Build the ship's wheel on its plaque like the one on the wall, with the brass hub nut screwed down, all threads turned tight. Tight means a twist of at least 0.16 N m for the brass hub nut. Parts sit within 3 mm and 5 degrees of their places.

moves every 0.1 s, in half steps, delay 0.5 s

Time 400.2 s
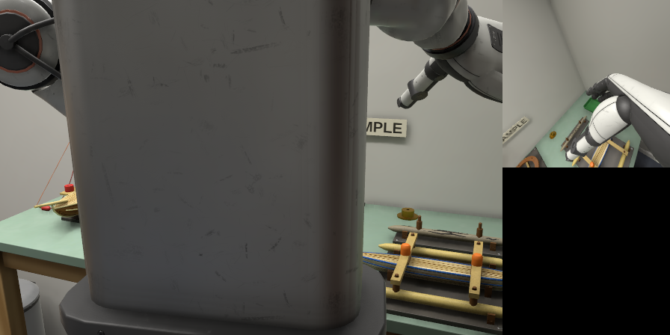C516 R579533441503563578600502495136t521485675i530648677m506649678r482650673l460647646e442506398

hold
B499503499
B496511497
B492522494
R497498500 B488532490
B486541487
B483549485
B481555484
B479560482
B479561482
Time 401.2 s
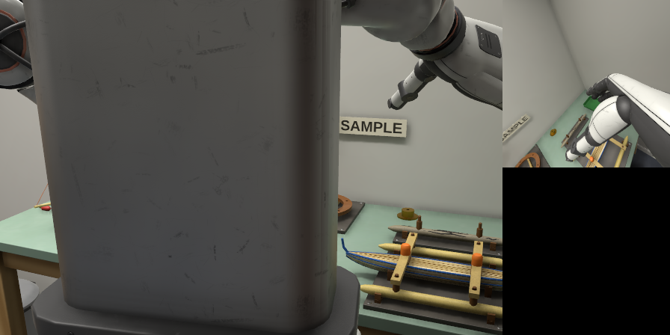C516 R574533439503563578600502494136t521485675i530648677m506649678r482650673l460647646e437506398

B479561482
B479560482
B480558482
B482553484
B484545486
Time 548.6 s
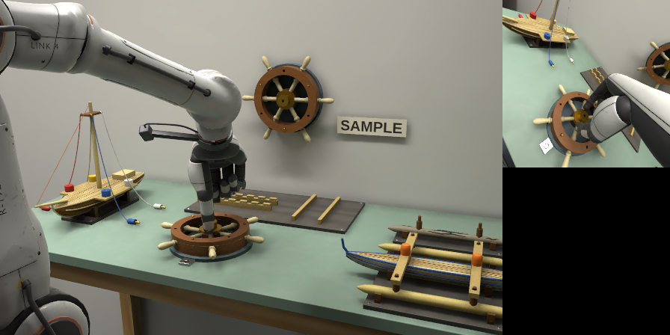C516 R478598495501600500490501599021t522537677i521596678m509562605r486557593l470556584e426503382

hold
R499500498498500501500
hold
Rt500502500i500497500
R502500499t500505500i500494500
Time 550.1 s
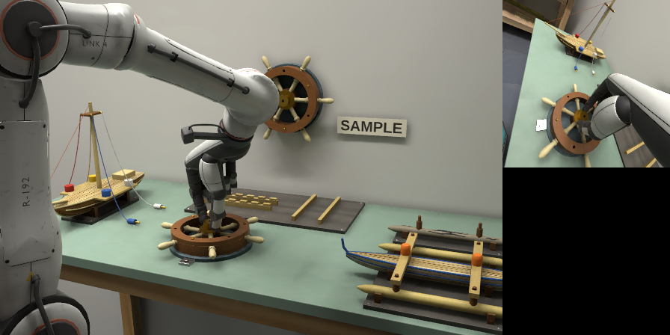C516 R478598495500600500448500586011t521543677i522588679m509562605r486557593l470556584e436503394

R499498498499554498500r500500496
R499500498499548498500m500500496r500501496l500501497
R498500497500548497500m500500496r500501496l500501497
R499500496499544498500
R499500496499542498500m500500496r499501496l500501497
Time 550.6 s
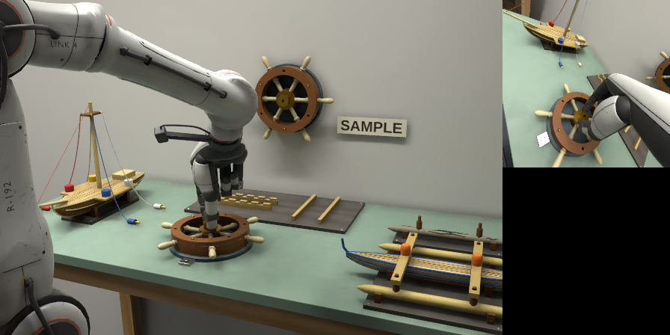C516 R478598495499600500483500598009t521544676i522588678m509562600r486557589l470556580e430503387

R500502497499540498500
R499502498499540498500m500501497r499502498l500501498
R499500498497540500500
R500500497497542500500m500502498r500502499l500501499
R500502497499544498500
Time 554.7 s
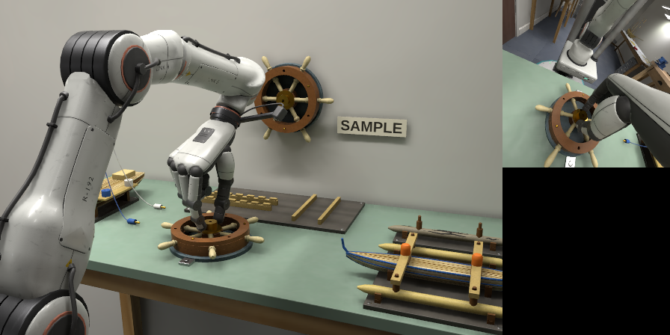C516 R478598495500600500437500422014t523542677i522590679m509564589r486560580l469560572e451517432

R499498498500404497500i500499499m500501506r500499507l500500504
R500498500499402498500m500500503r500500503
R502498499499404498500m500500503r500500502l500500502
R500496497502404499500m500500503r500500501l500500502
R500496497502404499500
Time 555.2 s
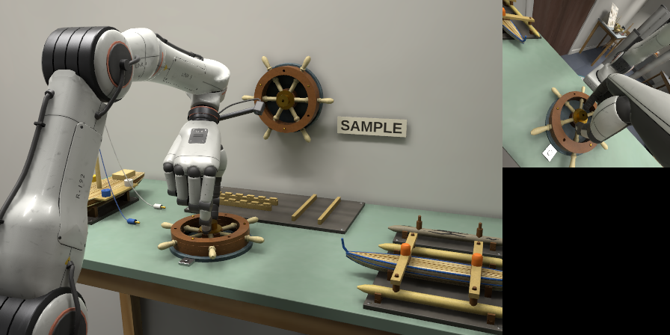C516 R478598495499600500496500400021t522537677i521597679m509561597r486558586l470556578e444515431

R499496498502404499500m500500502l501499501
R499498498503402498500l501499501
R500498497503404498500
R500498497503406500500
R499498498503410500500
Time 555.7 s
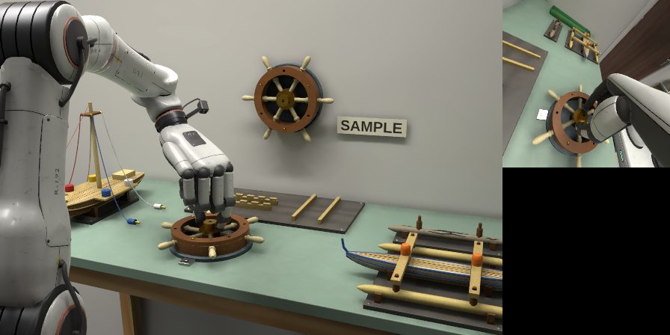C516 R478598496499600499576500436021t522537677i522596678m509562603r486557593l469557583e435507414

R499498496504418499500
R500498497504428499500
R500496497504444499500
R502498499503454500500
R502498499503456500500
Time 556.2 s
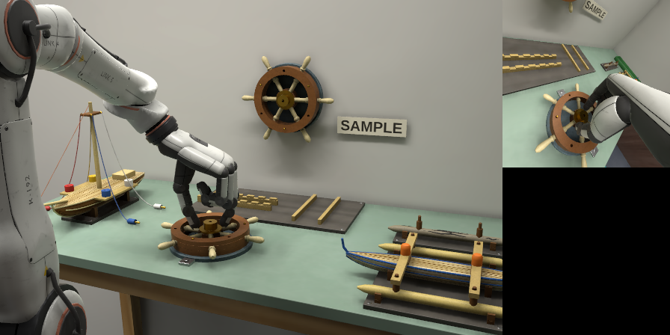C516 R478598495499600498596501528021t522537677i522596678m509561605r486557594l470555585e430503383

R502498499504458502500
R500498497504460502500
R502498499503460500500
R500498500501460502500
R501498502501460502500
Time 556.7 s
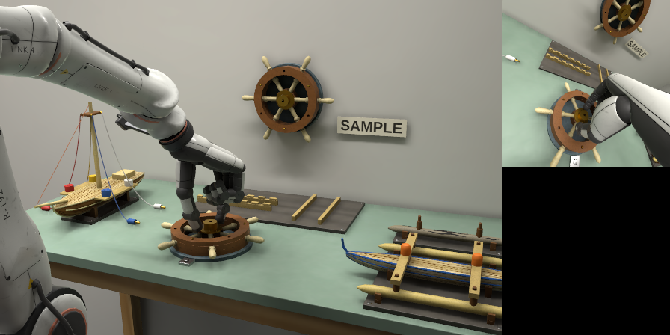C516 R477598495500600498565501576021t522537677i522596678m509561605r486557594l470555585e425504374

R501500502501460502500
R502500499501456502500
R502498499501454502500
R503498500501454502500
R503498500501450502500
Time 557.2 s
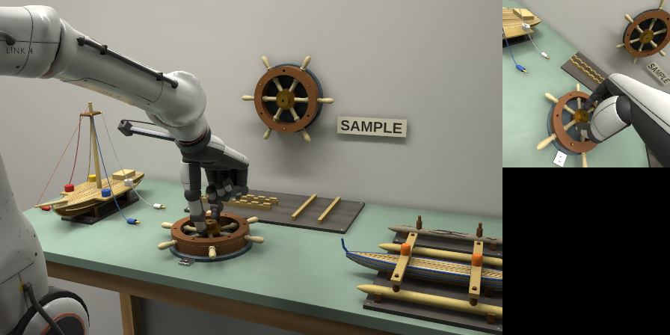C516 R477598495500600499531501595021t522537677i522596678m509561605r486557594l470555585e424504376

R502500499501442502500
R502500499500438503500
R502500499500446503500
R502500499500464503500
R502498499500480503500
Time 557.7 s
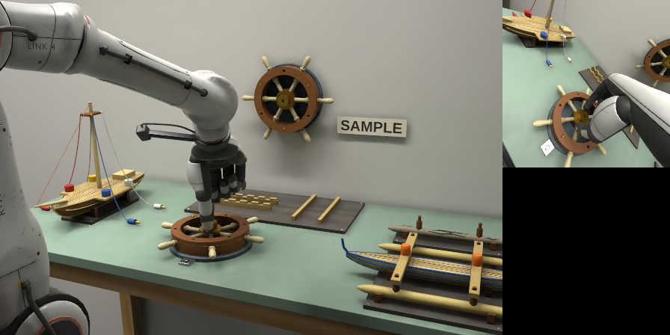C516 R478598495501600499494501600021t522537677i522596678m509561605r486557594l470555585e426503383

hold
hold
hold
R499500498t500503500i500499500
R499502498500502500500t500505500i500496500
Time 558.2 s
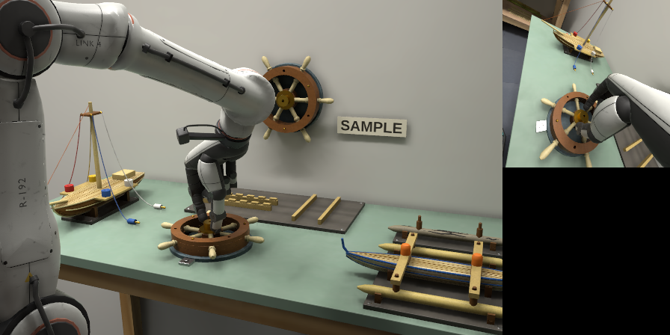C516 R478598495501600500447500585021t522537677i522596678m509561605r486557594l470555585e436503395

hold
R500500500500502500500t499504500i499496500
R500500500500504500500t499504500i499496500
R500500500500506500500i500496500
R499498498500514500500t500499500i501495500
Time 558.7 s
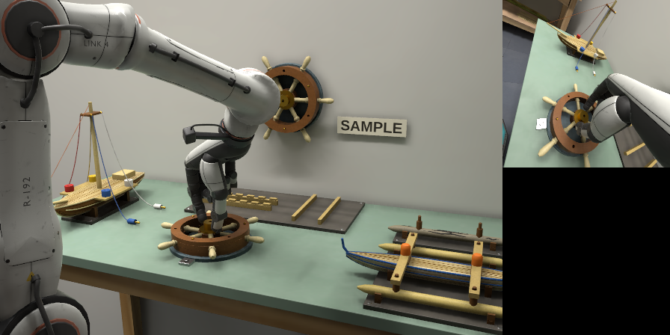C516 R478598495500600500446500584019t522539677i522596678m509561605r486557594l470555585e436503395

R499498498500524500500i501495500
R499498498502544499500t500504499i500498499
R499500498502562499500t501509498i501494498m500500497r500500498l500500498
R500498497502560499500t501513497i501490497m500499495r500500496l501500496
R500498500502552499500t502512497i502488497m500500495r500500496l501501496
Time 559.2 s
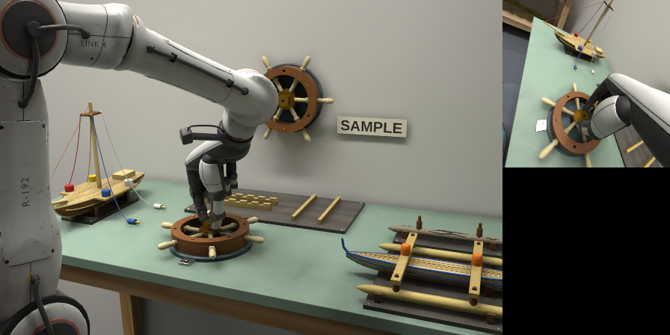C516 R478598495500600500450500586011t521543677i522590678m509561605r486557594l470555585e436503394

R500498500499548498500m500500495r500500496l501501496
R500498497499546498500m500500495r500500496l501501496
R499498498500544497500t501512497i501487496m500500496r500500496
R499500498500542497500t501511497m500500496r499501496l500501497
R499498498499540498500m500500496r499501496l500501497
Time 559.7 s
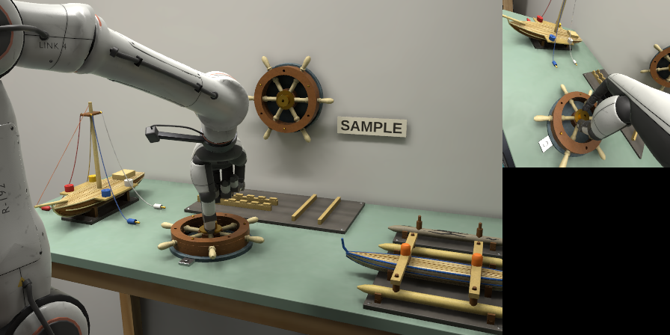C516 R478598495499600500497500600009t521545676i522589678m509561601r486557590l470556581e426503383

R500498497499540498500
R500498497499540498500i502487496m500501496r500501497l500501497
R500498497499540498500
R502498499499542498500
R502498499499544498500m500501498r499502498l500501499
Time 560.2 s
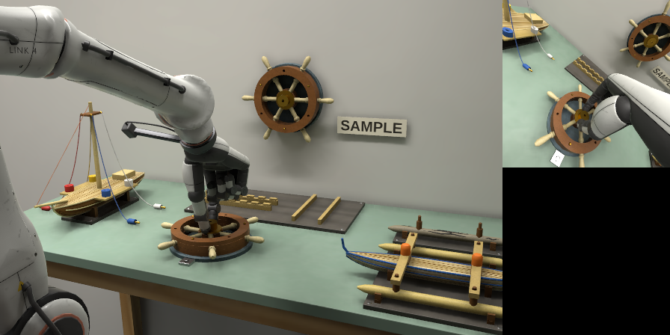C516 R478598495499600500537500593009t521546676i522590678m509562594r486558584l470558576e424504375

R502498499497544500500
R500498497498550501500
R500498497499564498500
R502498499499576498500
R500498500497586500500t498510497r500502499
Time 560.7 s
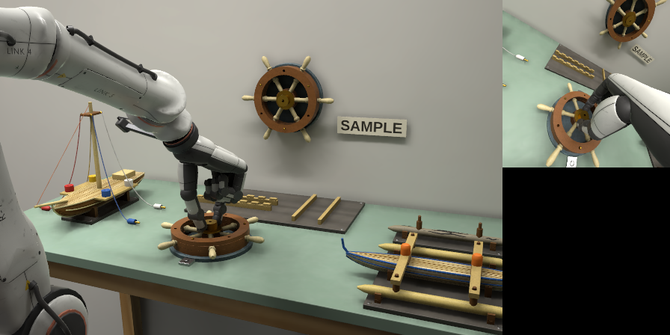C516 R478598495500600501567500574009t522546676i522590678m510563590r486558581l469559573e425504374

R500496500498590501500
R500498500498594501500
R500498497497594502500
R500498497497596502500
R499498498497596502500
